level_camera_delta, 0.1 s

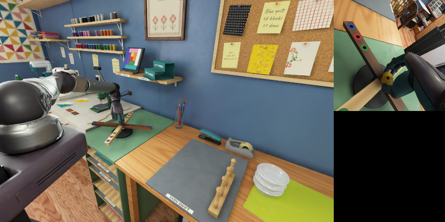R -298 482 894, 1 100 1, 36 0 -93, 25, tips 15 26 124, 25 66 125, 5 65 126, -10 43 56, -22 42 51. Base. Camera 1328, 1 40 92, 100 -2 0

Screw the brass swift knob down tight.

R499501500500501501496t501501500i500500500m500499500r500499501l500500500 B500500500
